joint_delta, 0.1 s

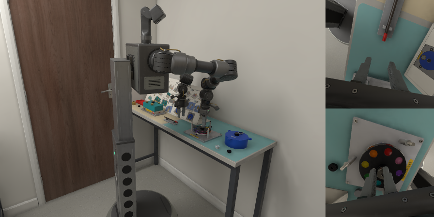R joints 84 7 -119 99 -62 -10 45, 442 -80 81, 0 -1 -100, -70 -71 1, 16. L joints 82 11 -118 120 -67 -21 129, 350 107 92, 0 0 -100, 93 38 0, 39. Torso joints 907. Base. Camera -314 -1297 639, 33 89 -30, 94 -34 1

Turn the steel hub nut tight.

R507502505511493504510499 L499499500498500499500500 B500500500
